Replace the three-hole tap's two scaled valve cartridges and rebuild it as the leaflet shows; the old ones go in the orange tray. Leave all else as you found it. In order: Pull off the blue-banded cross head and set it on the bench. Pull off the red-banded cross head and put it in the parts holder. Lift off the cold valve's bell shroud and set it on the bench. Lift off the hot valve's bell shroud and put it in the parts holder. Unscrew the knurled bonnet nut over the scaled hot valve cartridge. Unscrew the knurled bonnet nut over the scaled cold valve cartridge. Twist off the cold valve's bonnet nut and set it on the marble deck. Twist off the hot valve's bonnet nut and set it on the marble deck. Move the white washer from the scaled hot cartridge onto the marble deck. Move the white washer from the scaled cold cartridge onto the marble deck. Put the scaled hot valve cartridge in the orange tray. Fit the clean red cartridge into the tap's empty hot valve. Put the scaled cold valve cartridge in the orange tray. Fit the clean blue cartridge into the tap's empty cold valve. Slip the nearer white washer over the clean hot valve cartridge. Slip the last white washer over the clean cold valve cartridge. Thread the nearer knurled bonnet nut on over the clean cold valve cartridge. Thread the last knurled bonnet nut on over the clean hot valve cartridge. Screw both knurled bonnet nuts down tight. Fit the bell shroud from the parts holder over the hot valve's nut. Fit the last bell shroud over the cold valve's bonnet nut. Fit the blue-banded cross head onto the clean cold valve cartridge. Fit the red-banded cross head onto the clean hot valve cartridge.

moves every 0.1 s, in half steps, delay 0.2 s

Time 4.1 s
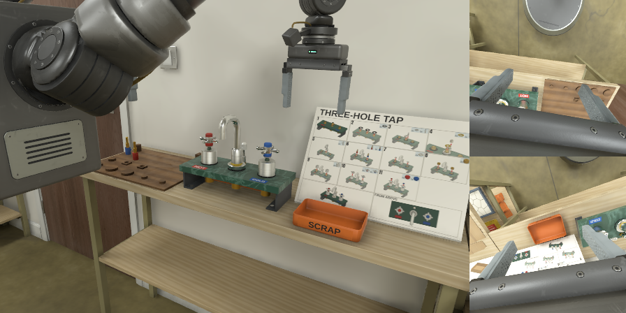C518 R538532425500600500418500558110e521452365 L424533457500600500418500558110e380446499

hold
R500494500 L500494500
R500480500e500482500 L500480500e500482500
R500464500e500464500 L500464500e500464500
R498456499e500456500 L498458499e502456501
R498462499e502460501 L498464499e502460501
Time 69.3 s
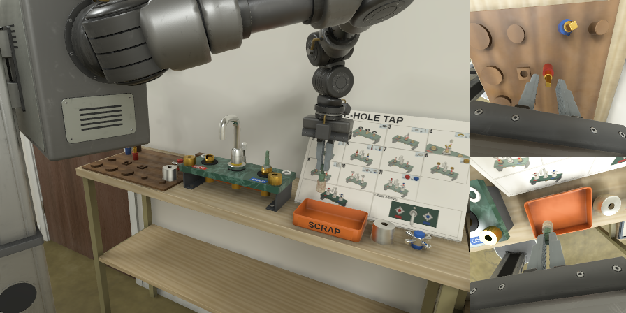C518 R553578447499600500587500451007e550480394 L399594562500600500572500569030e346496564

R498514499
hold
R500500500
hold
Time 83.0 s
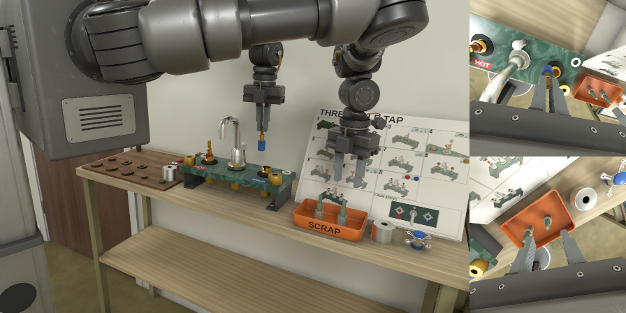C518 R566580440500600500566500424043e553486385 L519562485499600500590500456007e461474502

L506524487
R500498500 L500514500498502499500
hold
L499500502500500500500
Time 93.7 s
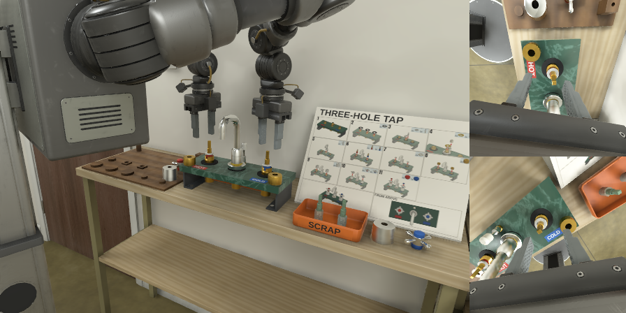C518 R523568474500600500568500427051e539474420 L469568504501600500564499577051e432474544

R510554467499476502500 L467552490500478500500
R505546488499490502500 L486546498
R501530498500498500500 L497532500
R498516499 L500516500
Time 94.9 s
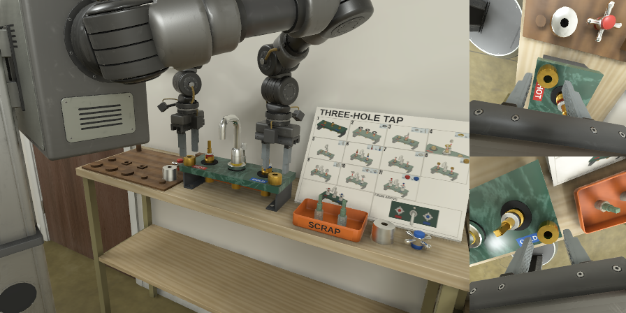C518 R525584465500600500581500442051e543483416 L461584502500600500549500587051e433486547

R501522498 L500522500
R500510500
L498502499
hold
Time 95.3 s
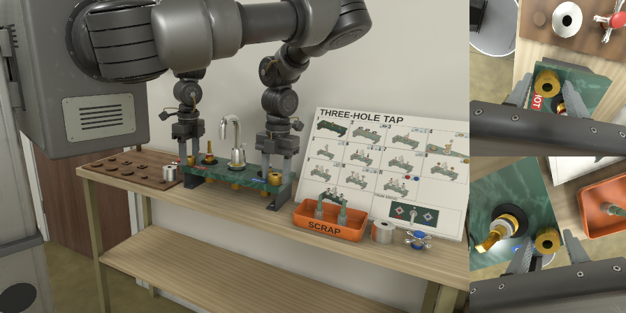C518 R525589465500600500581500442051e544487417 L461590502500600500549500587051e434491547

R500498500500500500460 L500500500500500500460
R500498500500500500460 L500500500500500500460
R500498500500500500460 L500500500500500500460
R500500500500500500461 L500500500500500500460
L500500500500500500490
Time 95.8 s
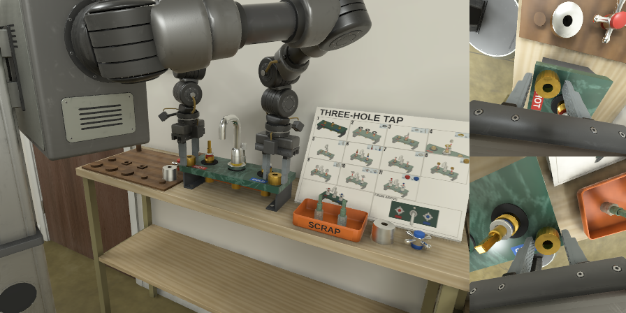C518 R525589465500600500581500442039e544487417 L461590502500600500549500587040e434491547

L500500500500500500490
L500500500500500500490
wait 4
R500484500 L500484500
R499464502 L500464500
R497432503 L503432500e490438496
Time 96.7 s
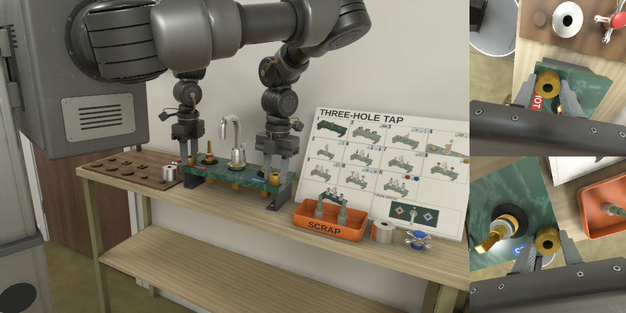C518 R525589465500600500581500442038e544486417 L461589502500600500549500587039e434490547

R495408506 L509408502
R491402529 L532402506
R484416552e466442534 L552416513
R480438562 L561438518
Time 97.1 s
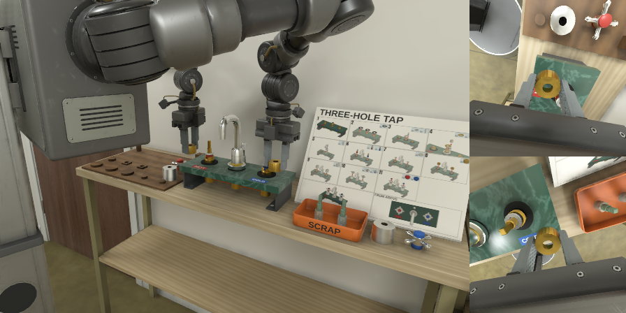C518 R525574467500600501581500442038e542475416 L463574502500600500549500587039e431476546

R484460558 L555460516
R489492541 L541492511
R493516523 L526516504
R496526507 L511528502
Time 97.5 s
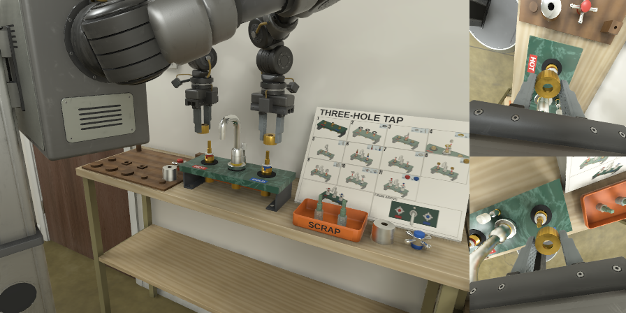C518 R521563479500600500581500442038e535469424 L475563505500600500549500587039e433470542

R500524503 L504524501
L500514500
R497504500
hold
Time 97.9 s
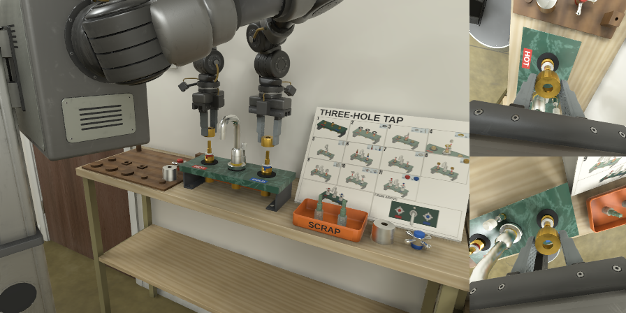C518 R521568481500600500581500442038e535473426 L477568506500600500549500587039e434474542

hold
R500514500 L498512499
R502528501 L500528500
R502544501 L500544500
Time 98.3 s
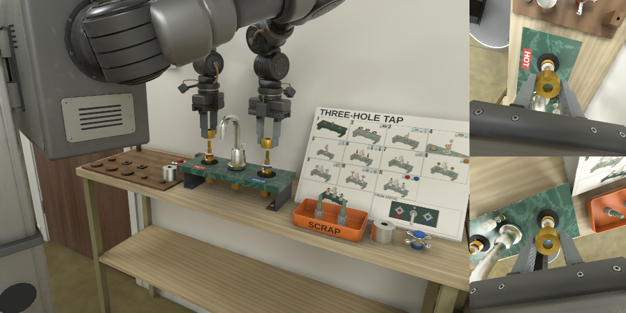C518 R521568481500600500581500442038e535474426 L477568506500600500549500587039e435475542

R502552501 L500552500500498500500e514532496
R498554499500494500500 L500554500500494500500
R500544500501484498500 L500544500500484500500
R500530500501456498500 L498530499500456500500
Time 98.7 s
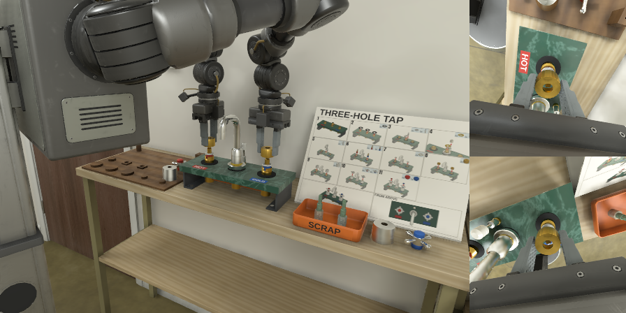C518 R521578481500600500582500442038e536481428 L477578506500600500548500588039e437482542

R498518499500426500500e492492509 L500518500501426498500
R498510499500410500500e489482509 L500510500500410500500
R498510499500410500500 L498508499500410500500
R500506500500428500500 L498506499500428500500
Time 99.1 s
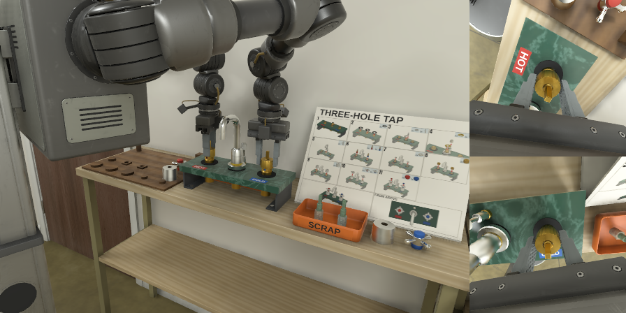C518 R521584481500600500597500477038e534481431 L477584506500600500512500599039e438488543

R500502500500450500500 L500504500500450500500
R501502498500472500500 L498502499500474500500
hold
R500502500
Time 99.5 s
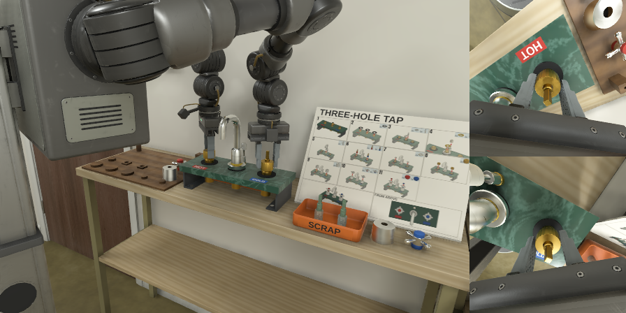C518 R521585481500600500597500523038e533479432 L477585506500600500467500594039e437491544

L500502500500498500500
hold
R500502500500508500500 L500502500500506500500
R500502500500548500500 L500502500500548500500e503490497
R500502500500594500500 L500502500500594500500
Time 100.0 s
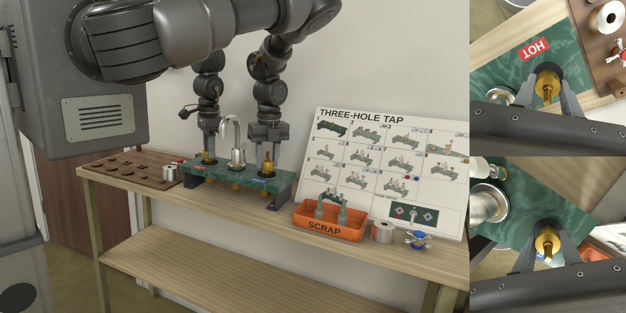C518 R521585481500600500597500524037e533479432 L477585506500600500466500594039e437491544

R500502500500616500500 L500502500500616500500e505478491
R500502500500622500500 L500502500500622500500
R500502500500624500500e512524489 L500502500500622500500
R499502502500624500500 L500502500500622500500
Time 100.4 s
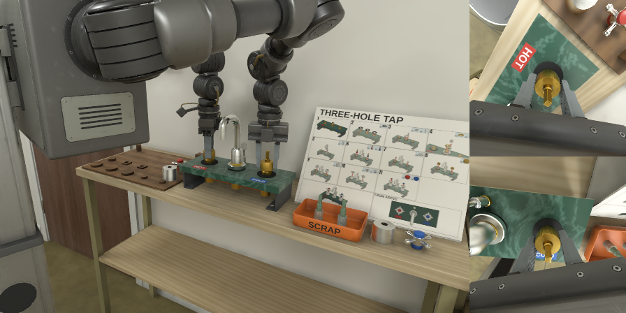C518 R521585481500600500592500462037e536485430 L477585506500600500529500596039e438487543

R499502502500624500500 L500502500500624500500e508480488
R499502502502622501500 L500502500500622500500
R499502502502622501500 L500502500500622500500e507474485
R499502502502620501500e504510495 L500502500500620500500
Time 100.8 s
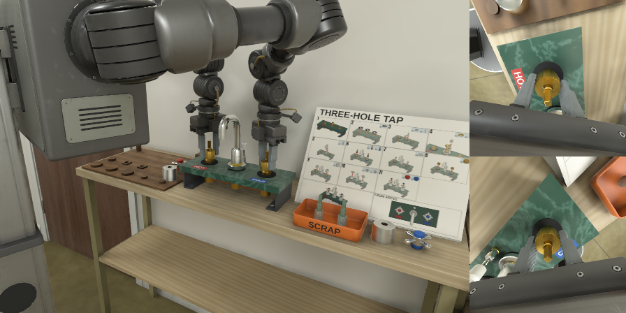C518 R521585481500600500529500404037e538490428 L477585506500600500592500539039e439483541

R499502502500622500500e499502502 L500502500501622498500
R499502502500620500500e500502500 L500502500501620498500
R499500502502622501500e501506498 L500502500500622500500
R499500502502624501500e501502498 L500502500500624500500
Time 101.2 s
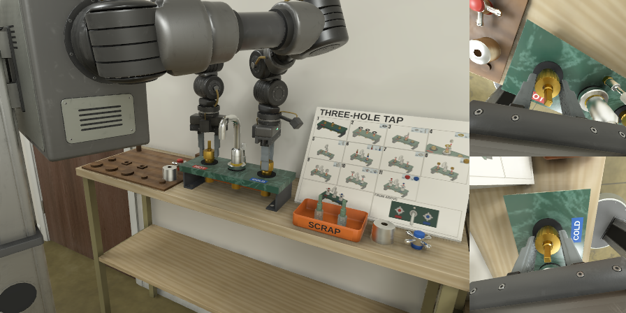C518 R521585480500600500446500416037e538491428 L477585506500600500589500455039e440478538

R499500502502622501500e500498500 L500500500500620500500e503498497
R499502502500614500514 L500502500500614500513
R499502502500572500500 L500502500500572500500
R500500503502528501500 L500502500500528500500
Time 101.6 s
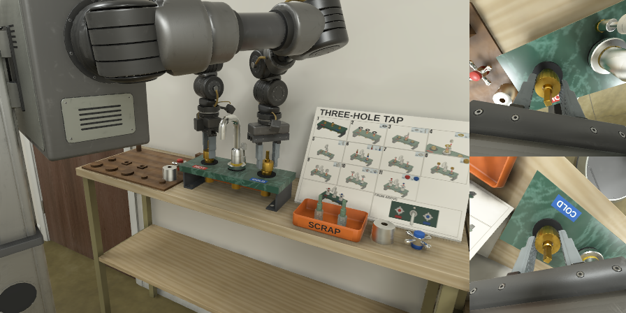C518 R521585480500600500401500488037e538492428 L477585506500600500523500403039e441476537

L500500500
R500500500500492500500 L500498500500492500500
R498500499500450500500e497486503 L500498500500450500500
R498500499500406500500 L500500500500406500500
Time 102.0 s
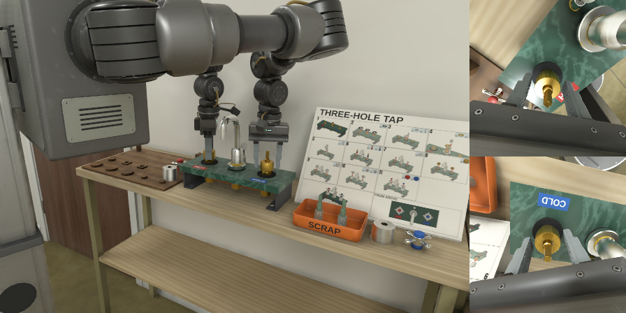C518 R521585481500600500400500510051e538493427 L477586506500600500501500400052e441476537

R500500500501384498500 L500500500500384500500
R500500500501380498500e489474509 L499500502500378500500
R500498500500378500500 L500500500500378500500
R500498500500378500500 L498500499500378500500
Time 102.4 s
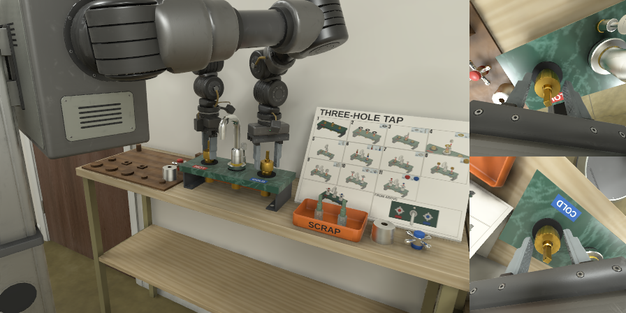C518 R521585481500600500415500447051e537488428 L477585506500600500562500421052e440480540

R500498500500378500500e486470509 L500500500500380500500e496516507
R500500500500380500500 L500500500500380500500
R500500500500378500500 L500500500500378500500
R500500500501378498500 L498500499500378500500
